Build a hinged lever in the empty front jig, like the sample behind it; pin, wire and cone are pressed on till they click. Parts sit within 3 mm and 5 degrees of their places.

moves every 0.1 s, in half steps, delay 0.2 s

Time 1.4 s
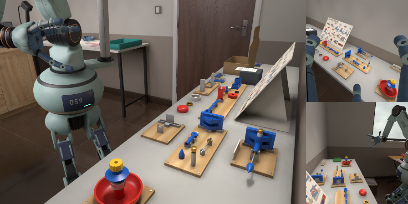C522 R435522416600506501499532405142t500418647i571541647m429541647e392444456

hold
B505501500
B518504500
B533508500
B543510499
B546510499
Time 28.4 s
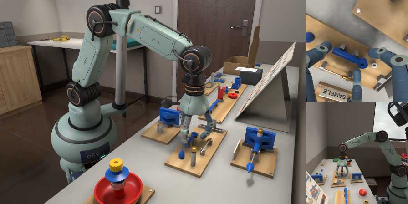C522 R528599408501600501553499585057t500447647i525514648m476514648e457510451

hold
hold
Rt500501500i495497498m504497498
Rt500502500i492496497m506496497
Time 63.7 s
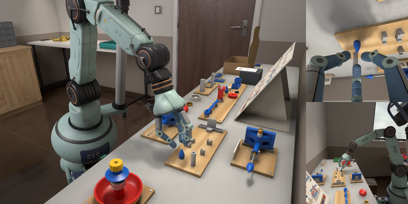C522 R515591387530591471593478528020t500480646i515509646m485508646e438500459

R503510499
R503520499
R503526499
R503524499
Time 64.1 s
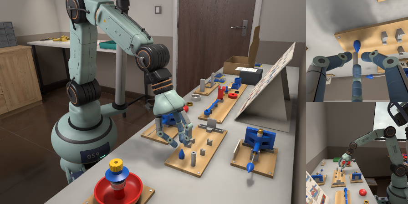C522 R515592387530591471593478528021t500481646i516510646m484509646e438500459

R503524499
R500522500
R500522500
R500520500
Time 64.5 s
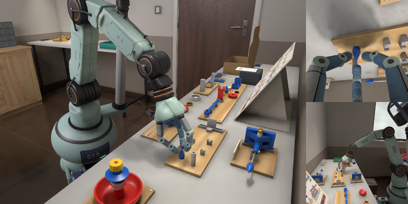C522 R516597387530591471593478528022t500481646i516510646m483509646e440501457

R500514500
hold
hold
hold
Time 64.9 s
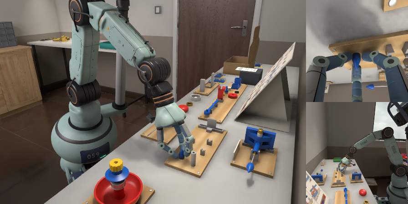C522 R516601387530591471593478528022t500481646i516510646m483509646e441502456

Rt500504500i497498500m504498500
hold
Rt500504500i496498500
Rt500504500i496498500m504498500
Rt500499500i496498500m499500500
Rt500501499i498498498m503498498
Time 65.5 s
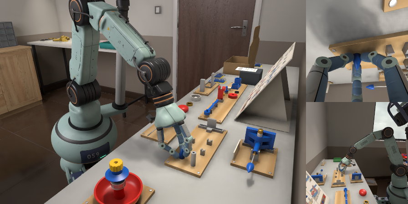C522 R516601387530591471593478528015t500485646i514508646m486508647e441502456

Rt500505497i494496496m507495495
Rt500505498i496497497m507496497
Ri496498498
Rm505498498
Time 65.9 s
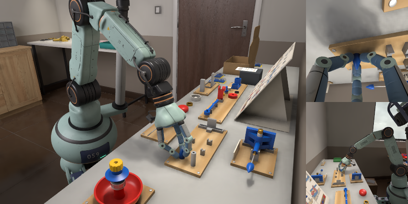C522 R516601387530591471593478528013t500485646i512507646m487507646e441502456

Rm505497498
hold
hold
R500474500504504501500
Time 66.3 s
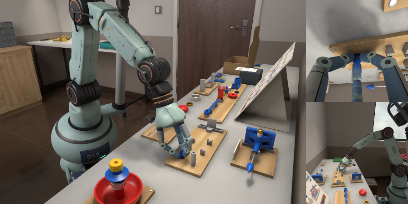C522 R516601387530591471593478528013t500485646i513507646m487508646e441502456

R498450499508506503500
R494440498516510505500
R488444500524514506500
R486458500532516506500
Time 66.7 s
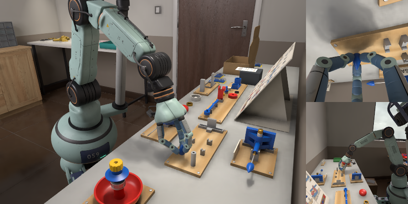C522 R515594387528592474595478524013t500485646i513507646m487508646e440501457

R482476502533518508500t500505498i494497497m506496497
R479488503533518508500m507495496
R479490503533518505500t500506497i493496497
R477492502534518503500
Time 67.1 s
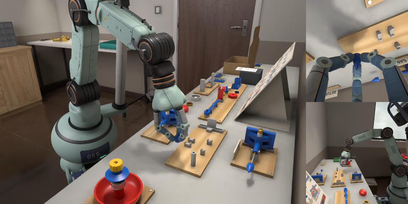C522 R512586388521598493598480507013t500485646i513507646m487508646e442503453

R476494504534518503500
R476496504535516501500
R476496504536516500500
R476496504534516499500
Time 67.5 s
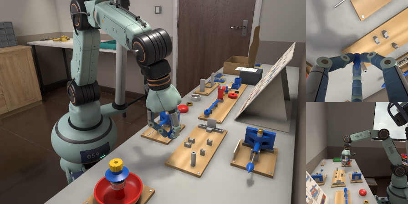C522 R507584390519597515598483489013t500486646i512507646m487507646e444506447

R475498505534516496500
R473500504534516491500
R473502504535516490500
R473502504534516489500
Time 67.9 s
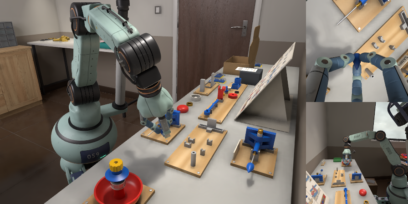C522 R502583391524590536595485473013t500486646i512507646m487507646e443510441

R472502506532514488500
R471504507531514485500
R471506507533514483500
R471506507531514482500
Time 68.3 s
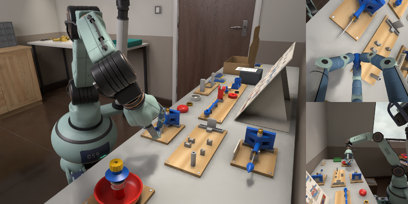C522 R496583393537576554590485459013t500486646i512507646m487507646e441512435

R471508507529514481500
R473514509529516478500
R473522511527516477500
R476534515524514478500
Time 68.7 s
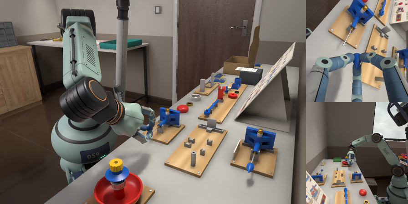C522 R491584394553556564582484446013t500486646i512507646m487507646e437514431

R481544518520512480500
R488548518515508484500
R493544517509506487500
R497526508504504493500
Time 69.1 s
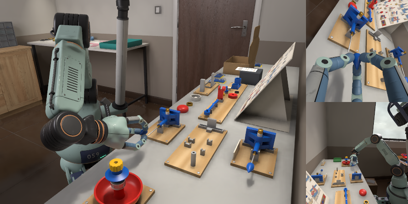C522 R486591398567535565573481435013t500486646i512507646m487507646e435518425

hold
R500500500500500500500
hold
hold
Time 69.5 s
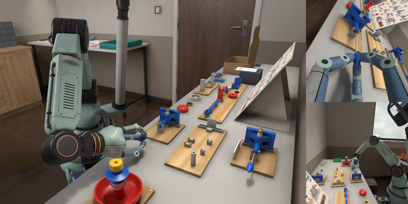C522 R486595399570530565571480432013t500486646i512507646m487507646e435520424

R502502504
R506504506501502498500
R506504509501504498500
R506504509
R506502509501502498500
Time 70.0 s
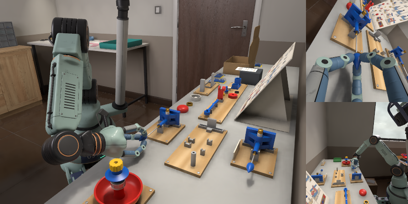C522 R487596400571529564570480432013t500486646i512507646m487507646e435520424

R506502509
R506502509
R506500509
R504500508
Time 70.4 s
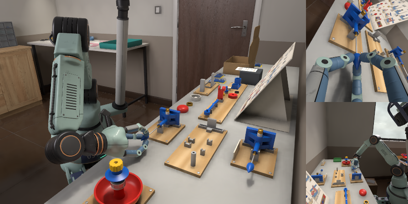C522 R488596402572528563569480430013t500486646i512507646m487507646e435519425

R504500508
R506500509
R506500509
R504500508
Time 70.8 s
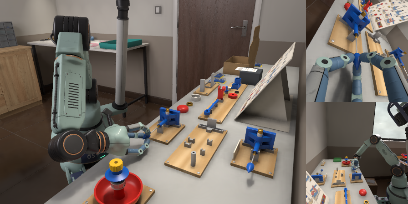C522 R489596404572528563569480430013t500486646i512507646m487507646e436518426

hold
R502500504
hold
hold
R502500501t500503499i496497498m505497498
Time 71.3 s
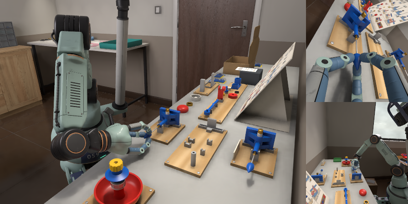C522 R490596405572528563569480430013t500486646i512507646m487508646e436518426

R500498500t500501500i499499500m501499500
R496498495t500498500i501501500m499501500
R492496490t500496500i503502500m497502500
R489494481t500493500i506504500m494503500
R483488475t500481500i517510500m484509500
R477468473t500481500i518510500m483510500
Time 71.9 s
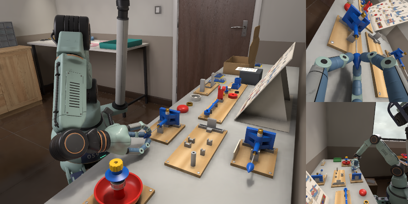C522 R489596403572528563569480431018t500483646i514509646m485509646e435518425

R473446475
R475432484t500494500m493504500
R478428490
R482438495
